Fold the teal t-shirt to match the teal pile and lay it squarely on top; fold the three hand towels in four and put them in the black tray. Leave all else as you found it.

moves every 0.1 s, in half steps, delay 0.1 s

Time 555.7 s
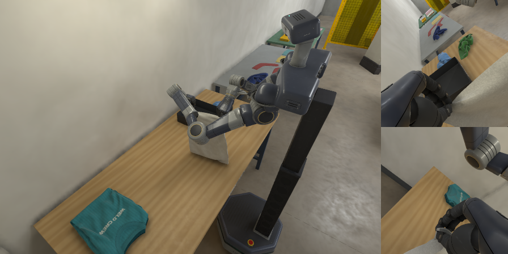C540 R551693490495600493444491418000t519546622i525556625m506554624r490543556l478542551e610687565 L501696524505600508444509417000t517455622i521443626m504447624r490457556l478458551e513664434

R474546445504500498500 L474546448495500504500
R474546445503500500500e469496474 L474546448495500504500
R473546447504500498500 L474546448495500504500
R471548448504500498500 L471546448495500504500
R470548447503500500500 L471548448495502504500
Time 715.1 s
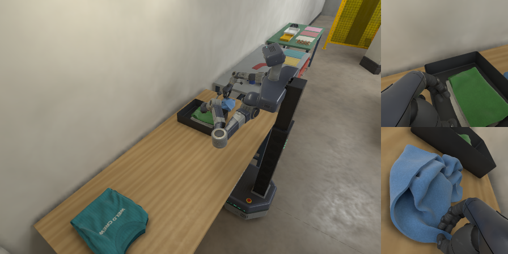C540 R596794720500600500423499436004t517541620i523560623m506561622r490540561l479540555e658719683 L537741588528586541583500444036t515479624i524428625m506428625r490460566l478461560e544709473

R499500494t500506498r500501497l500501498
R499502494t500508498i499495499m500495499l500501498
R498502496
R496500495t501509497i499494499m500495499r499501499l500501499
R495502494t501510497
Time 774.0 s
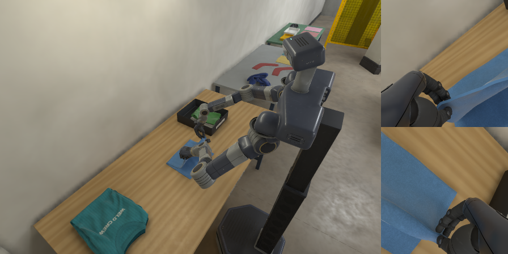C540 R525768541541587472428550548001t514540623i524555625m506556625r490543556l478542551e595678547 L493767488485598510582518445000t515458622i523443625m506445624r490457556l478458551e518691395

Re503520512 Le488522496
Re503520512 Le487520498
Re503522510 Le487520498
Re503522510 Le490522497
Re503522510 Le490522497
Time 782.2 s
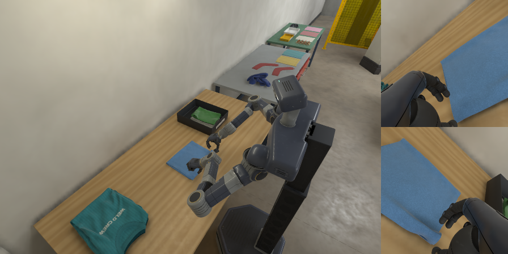C540 R543776520507600496415508553041t515519624i524575625m506576625r490540566l479539560e617707563 L509775470492600504585509447041t515481624i524425626m506425625r490460566l479461559e513720377

R497530510505504506500
R494528511504504508500t501499500i500501500
R493528510505502506500
R490526510504502505500
R486522509502502504500e492510494
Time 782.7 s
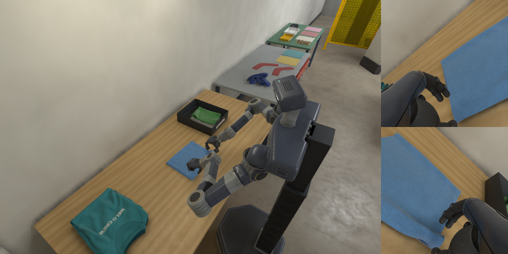C540 R541784523502600500416502555043t515518624i524576625m506576625r490540566l479539560e618713562 L509775470492600504585509447041t515481624i524425626m506425625r490460566l479461559e513720377

R483520512e488502496
R480518513
R480518513
R482520511
R484520511
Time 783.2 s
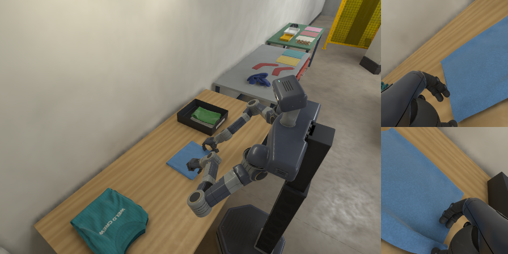C540 R536790527500600501417500556043t515518624i524576625m506576625r490540566l479539560e616715560 L509775470492600504585509447041t515481624i524425626m506425625r490460566l479461559e513720377

R491512506m500501500
hold
hold
Rt500501500
R500502500t500498500i500504500m500505500
R499502502t500497500i500505500m500506500
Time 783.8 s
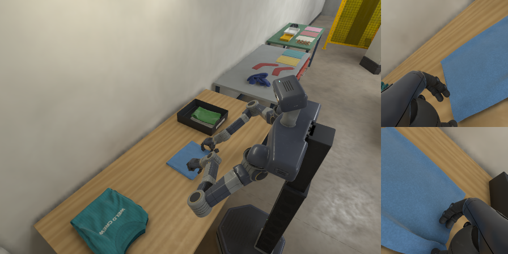C540 R533792528500600501417500556044t515517624i524576625m506575625r490540566l479539560e615716559 L509775470492600504585509447041t515481624i524425626m506425625r490460566l479461559e513720377

R496502505t500496500i500506500m500507500
R496502505t500494500i500508500m500509501
R496502505t500494500i500507500m500508501
R496502505t500492500i500509500m500510501
R496502505t500492500m500509500
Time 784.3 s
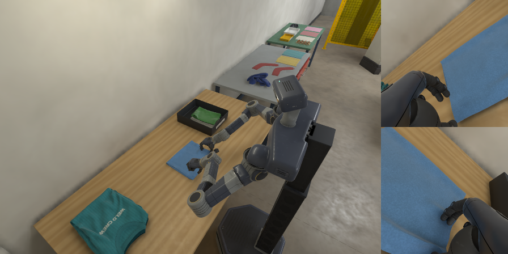C540 R532792529500600500417500556058t515511624i524584625m506584625r490540566l479539560e614716559 L509775470492600504585509447041t515481624i524425626m506425625r490460566l479461559e513720377

R496502505t501490500i500510500m500511500
R496502505t501491499i500508499m500510499
R496502505t501489499i500509499m500510500
R496500505t501488499i500509499m500510500
R498500503m500508500
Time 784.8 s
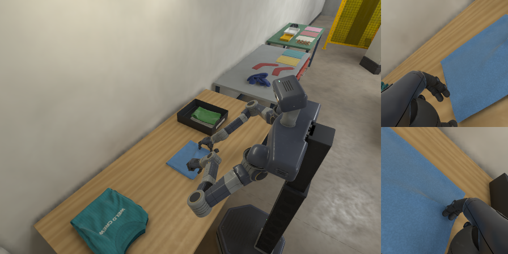C540 R530792530500600501417500556079t515501624i524594625m506596625r490540566l479539560e614716559 L509775470492600504585509447041t515481624i524425626m506425625r490460566l479461559e513720377

R496502502
Rt499507501i500496501m500498500
R500498500t500518502i500490502m500491501r500501498l500501498
R502488501t499505501i500495501m500495501r500500501l500501500e498490503
R502478501t500503500i500497500r500500501e496484505
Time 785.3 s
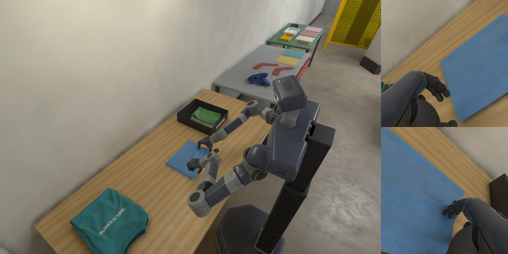C540 R529792531500600501417499556078t515503625i523595626m506597625r490541565l479539559e613716559 L509775470492600504585509447041t515481624i524425626m506425625r490460566l479461559e513720377

R501464498t500508500i500495500m500495500r500500498l500500499e497476508
R501452498t500497500i500501500m500498500r499500500l500499500e498472509
R503442500r500500501e500468510
R503440500t500493499e500466510 L503500500
R501462498
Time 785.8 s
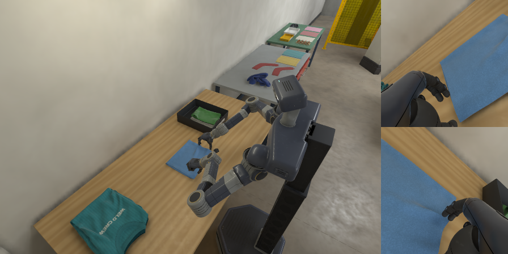C540 R529782531500600501417499556078t515501625i524594626m506594625r490540566l478539559e613709561 L509775470492600504585509447041t515481624i524425626m506425625r490460566l479461559e513720377

R501486498
hold
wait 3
R502500501
R500502500
hold
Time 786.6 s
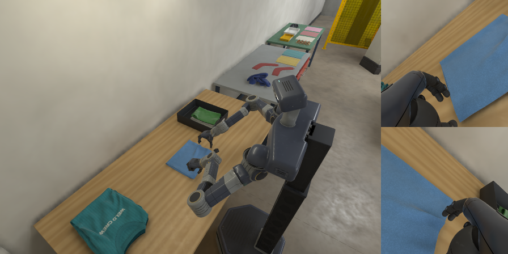C540 R529777531500600501417500556081t515499624i524595626m506595625r490540566l478539559e613707562 L509776470492600504585509447041t515481624i524425626m506425625r490460566l479461559e513720378

hold
R503498500
hold
B504499500
B514494500
B526489500
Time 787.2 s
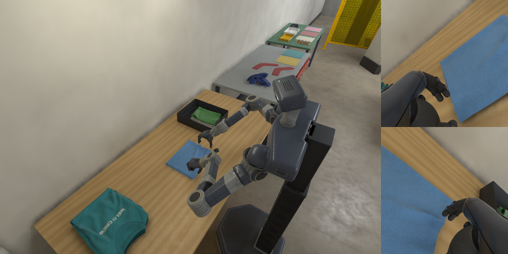C540 R529777531500600501417499556081t515499624i524595626m506595625r490540566l478539559e613707563 L508775470492600504585509447041t515481624i524425626m506425625r490460566l479461559e513720378

B535486500
B536485499
B530488499
B517493500
hold
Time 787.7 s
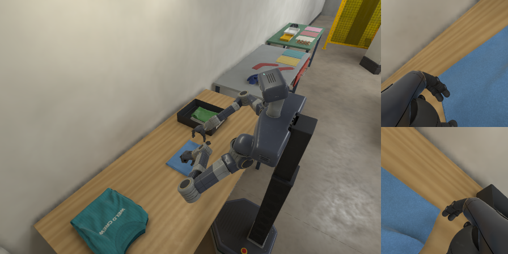C540 R517778549501600500417500556081t515499624i524595626m506595625r490540566l478539559e603707577 L497776488493600503584508447041t515481624i524425626m506425625r490460566l479461559e503720393

hold
hold
hold
hold
hold
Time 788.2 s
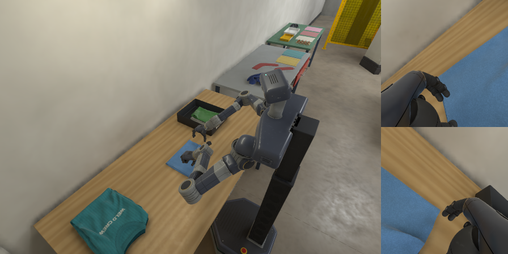C540 R519776547500600501417499556081t515499624i524595626m506595625r490540566l478539559e602707578 L499775485492600504584509447041t515481624i524425626m506425625r490460566l479461559e502720394

hold
hold
hold
hold
R504498495500492500500t500501500i500499500 L495498506500508500500t500501500
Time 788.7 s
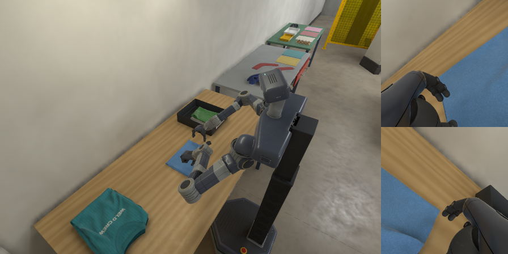C540 R518777547500600501417500556081t515499624i524595626m506595625r490540566l478539559e602707579 L498775486492600504584509447041t515481624i524425626m506425625r490460566l479461559e502720394

R510494490500482500500m500499500 L489496512498518499500i500499500m500499500
R514492485500478500500t500505501m500498500r500500499 L486494512498522499500t500501500
R513492482500478500500t500502500i500498500r499500500 L488494513498524499500t500502500i500499500m500498500
R512494481500476500500t500505500i500499500m500498500r500500499 L488496516497526498500
R511494478500474500500t500500499i500499500r500500501e508480506 L487496518497528498500i500498500
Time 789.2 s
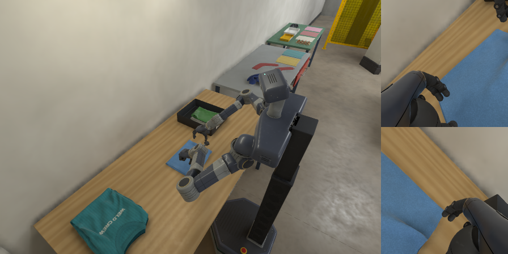C540 R521776544500600501409500540075t515502625i523593626m506593625r490540566l478539559e605705580 L495775490494600504574507433044t515483624i524424626m506423625r490460566l479461559e500715393

R513494477500472500500t500503500i500499500m500498500r501500500 L484496521498530499500e482454507
R513494477499470502500t500499500i500498500 L484498521500530497500t500502500m500499500
R511494476497470500500 L486498522498530496500
R511496473498468499500t499500500i500498500m500498500r499500500 L487496523497532498500i500498500m500498500
R509496469500468500500t500505500i501500500 L486498525498534499500
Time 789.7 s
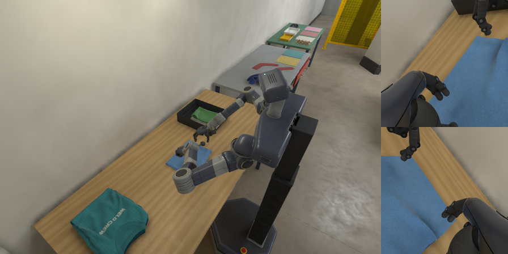C540 R523774538500600500401500513072t515503624i523591626m506591625r491540566l478539559e608700582 L490774496498600502551503414048t514485624i524422626m506422626r490460566l479461559e496703396

R507496468500468500500t500502500i500499500m500498500e492474501 L486498525498534499500t501502500m500498500
R507498468500466500500t500504500i500499500m500498500e487468500 L488498526497534498500
R506500469500466500500t500508500i500495500m500495499r500500497l501501498e481464498 L488498526497536498500i500499500
R505500466498466499500t500501500i500501500m500499500r501500500l501500500e475462496 L487498528498536499500t500501500
R504500465498466499500t500504500i500498500m500497500r501500500e469460491 L489498527500534500500t500501500i500498500m500499500e495504516
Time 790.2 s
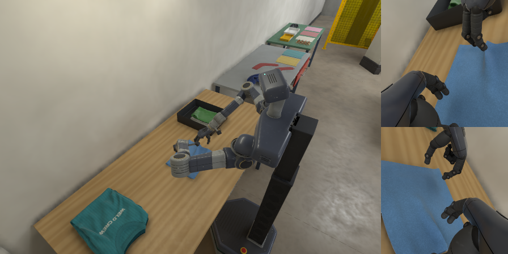C540 R524774529500600500402500481061t515511624i524588626m506586625r490540564l479539558e605692582 L486774503499600499520499402052t515487624i524420626m506420626r490460566l479461559e492689407

R503502462500466500500t500496500m500501501r500500502e462458487 L494502528501534498500e498544519
R502502461500466500500t500497500m500499500l500500501 L497504530501536498500t500501500m500499500e500564520
R497504460500466500500t500497500i500498500m500501500 L497504530500536500500
R495504461499466502500t499500500m500499500e460482480 L497504530500534500500t500501500m500499500
R495506461499468502500t500505500i500499500m500498500r500500499l500500499 L499506532500532500500t500501500
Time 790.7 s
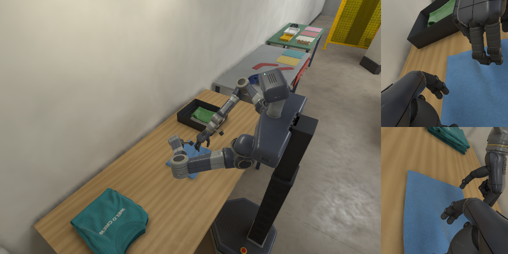C540 R524775519500600500413500450063t515508624i524586626m506586625r490540566l479539560e594681577 L484775512500600499487499401054t515488624i524418626m506419626r490460566l479461559e491698413

R496506459500470500500t500501500i500499500m500499500l500501500 L501506531502532501500t500501500i500499500m500499500
R496508459500470500500t500504500i500499500m500498500 L500506530502530501500t500501500
R495508461500470500500t500499500i500498500m500499500 L501508528500528500500t500501500m500499500e506516552
R495508461500472500500r500500501 L502508527500526500500
R495508464500476500500t500499500i500501500l500499500 L502508527500526500500t500501500i500499500
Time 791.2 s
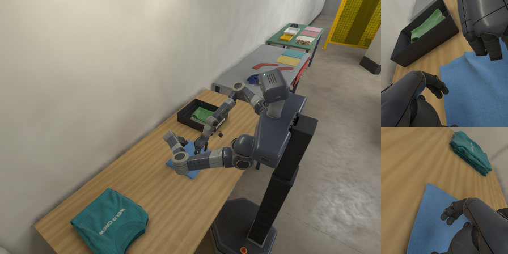C540 R521777508500600500431500427058t515511625i524584626m506584626r490540566l479540560e588688575 L484777520500600500459500409056t515489624i524418626m506417625r490460566l479461559e492707425

R494508468500478500500i500499500 L505506524500524500500
R493504472499480502500e484530488 L503504520502518501500
R498502483499488502500 L502502511500510503500
hold
R501498498 L503498500500500500500
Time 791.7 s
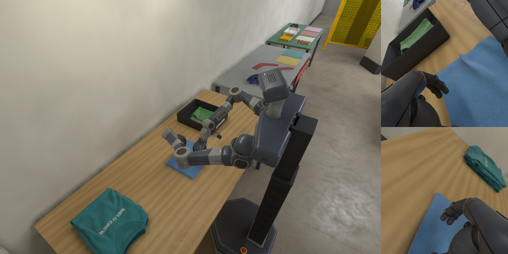C540 R520779501500600500444500417058t515510625i524583626m506584625r490540566l478539560e584695572 L484779526500600500444500417057t515490624i524417626m506417625r490460566l479461559e494709436

R501498498
hold
R503502500i500501500 L501502498m500499500
R503518500 L501516498
R503534500t500499500m500501500 L503532500t500501500i500499500
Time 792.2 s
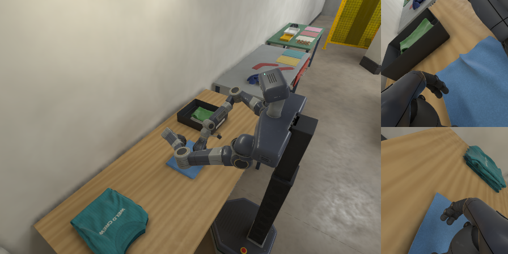C540 R520780501500600500444500417058t515510625i524584626m506584625r490540566l478539560e584696572 L484780526500600500445500417058t515490624i524417626m506417625r490460566l479461559e494710437

R503540500 L503540500
R503538500 L503538500t500501500m500499500
R504538498e498528493 L503538500
R504536498e498526493 L503536500
R503522500499500502500e501520496 L501520498
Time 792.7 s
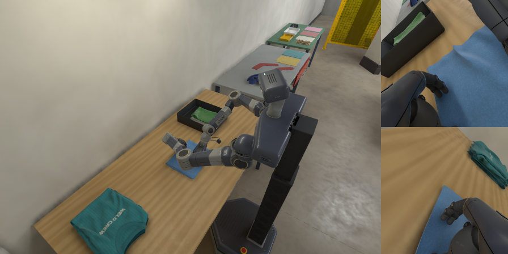C540 R520791501500600500444500417059t515510624i524584626m506584625r490540566l478539560e584703571 L484791526500600500444500417059t515490624i524416626m506416625r490460566l479461559e497716439

Re501508498
L502504497500500500500
Li500499499
Rt501502500i500498500m500498500 L501504498500500500500t500498500i500502499m500502500
Rt501508500i500497500m500496500r500500499l501500499 Lt500491500i500503500m500504500r500500499
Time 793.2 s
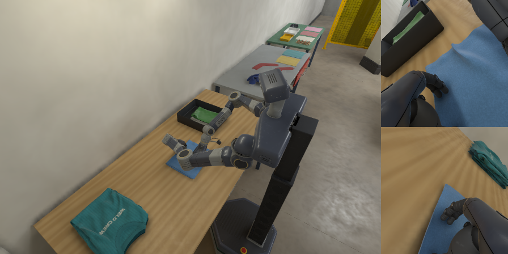C540 R520792501499600499444499417059t515509624i524584626m506584625r490540566l478539560e584705570 L484792526501600501444501417060t515491624i524416625m506416625r490460566l479461559e498717440

Rt501517499i500493500m500492499r500500497l501500497 Lt501483499i499507500m500508499r500500497l501500498
Rt501522497i499490499m500489498 Lt501479497i499509499m500510498
Ri499490499m500490498r500500497l501500497 Li500509499m500509498r500500497l501499497
R501502498t501508498i500492499m500493499r500500497l501501497 Lt500493499i500507500m500506500r500500497
Rt500501500m500496500l500500498 Lt500500501l500500498
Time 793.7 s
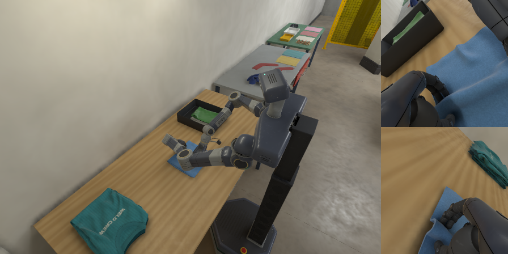C540 R520792501499600499444499417027t516531622i523573625m506572623r490540563l479539556e584705570 L484792526501600501444501417029t516471622i523426624m506427623r491460563l479460556e498717440

Rt500496501i500499500m500499501r500501500l501500500 Lt500504501i500501500m500500501r499500500l501500500
Rt499491502i500503500m500504501r500500502l500500503 Lt500508501i500497500m500497501r500500502l500500502
Rt499487502i500506501m500506501r500501504 Lt499511501i501496500m500495501r500500502l500500503
Rt500488502l500500503 Lt499510502i501496501r500500502l500500503
Rt500490501i501505501m500505501r500500502l500500502 Lt500509501i501496501m500496501r500500502
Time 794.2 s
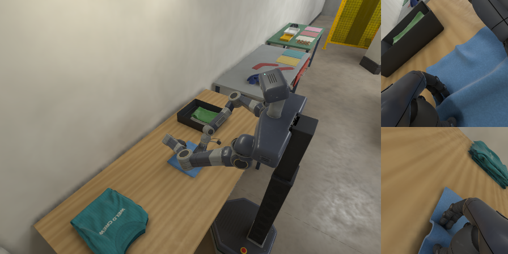C540 R520792501499600499444499417034t515524624i523573625m506573624r491540564l479539557e584705570 L484792526501600501444501417036t515477623i523426625m506426624r490460563l479460557e498717440

Rt500493500 Lt500507501m500496502
Rt500494500i501503500m500503501l500500501 Lr500500502
Rt500501500i500498500m500499501 Lt500499500i500501500m500501501
Rt500509500i500496500m500498500 Lt501492499i500503499m500503499r500499500
Rt501517498i499492499m500494499r499500497l500500498 Lt501484497i499507499m500506498r500500497l500500498
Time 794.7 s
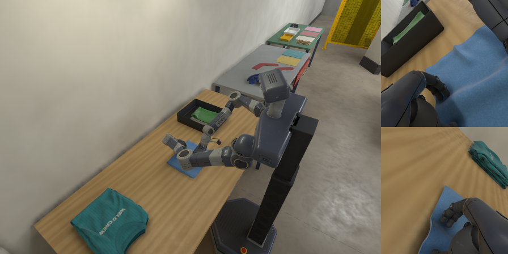C540 R520792501499600499444499417046t515516624i524577626m506577625r491540566l479539560e584705570 L484792526501600501444501417045t515484625i524424625m506423626r490460566l479460559e498717440

Rt502523495i499489498m500490497 Lt502478495i499510498m500509497
Rt502519495i499489498m500490498r500500497l501500497 Lt501482496i499509499m500508498r500500497l500500497
Rt501510498r500500497 Lt501489497i499507499m500507499r500500497
Rt500503500l501501498 Lt500493499i500507500m500505500r500500497l501499498
Rt499499501i500497500m500498500r500500497l500500498 Li500507499m500505500r500500497l501499498
